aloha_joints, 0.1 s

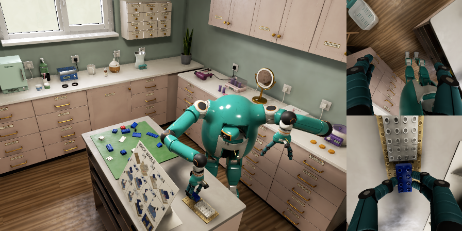R joints 73 53 -47 86 74 -100 89, 539 -246 56, 2 -3 -100, 70 -72 4, 26, tips 0 -21 145, 12 22 146, -12 22 146. L joints 99 66 -50 111 -71 110 -18, 399 184 265, 0 0 -100, 0 -100 0, 126, tips 0 75 145, 12 -74 147, -12 -74 147. Torso joints 468. Base. Camera 1511 -339 1105, -86 -4 -50, -8 100 5
[1.720, 1.154, -0.872, 1.932, -1.231, 1.915, -0.316, 1.00, 0.000, 0.075, 0.145, 0.012, -0.074, 0.147, -0.012, -0.074, 0.147, 1.267, 0.925, -0.827, 1.505, 1.293, -1.744, 1.555, 0.20, 0.000, -0.021, 0.145, 0.012, 0.022, 0.146, -0.012, 0.022, 0.146, 0.468, 0.000, 0.000, 0.000]

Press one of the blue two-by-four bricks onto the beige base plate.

[1.719, 1.155, -0.871, 1.932, -1.230, 1.914, -0.317, 1.00, 0.000, 0.075, 0.145, 0.012, -0.074, 0.147, -0.012, -0.074, 0.147, 1.251, 0.920, -0.833, 1.506, 1.278, -1.725, 1.556, 0.09, 0.000, 0.002, 0.135, 0.012, 0.003, 0.139, -0.012, 0.003, 0.139, 0.468, 0.000, 0.000, 0.000]
